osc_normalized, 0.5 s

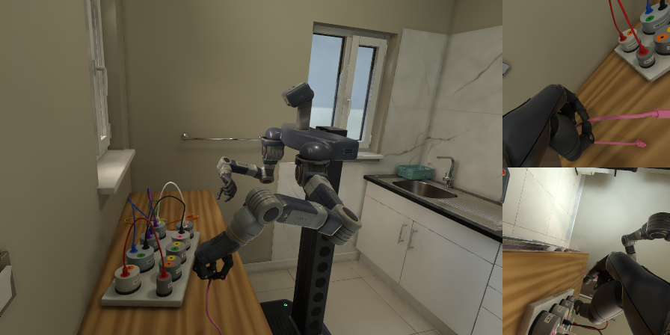R 347 -166 981, 60 58 -55, -69 72 0, 18, tips 15 24 124, 15 70 126, 7 43 74, -10 40 66, -21 39 60. L 508 547 1053, 2 5 -100, -97 25 0, 0, tips 18 -40 107, 19 -53 109, 6 -45 63, -10 -43 56, -22 -42 51. Base. Camera 602 1136 1504, -28 -92 -26, -96 27 6

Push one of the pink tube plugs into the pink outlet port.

[0.000, 0.000, 0.000, 0.000, 0.000, 0.000, 0.63, 0.000, 0.000, 0.000, 0.000, 0.000, 0.000, 0.000, 0.000, 0.000, 0.000, 0.000, 0.000, 0.000, 0.000, 0.000, -0.017, -0.231, 0.559, 0.055, -0.024, -0.492, 1.00, 0.000, 0.000, 0.000, 0.000, 0.000, 0.000, 0.000, 0.000, 0.000, 0.000, 0.000, 0.000, 0.000, 0.000, 0.000, 0.000, 0.000, 0.000]
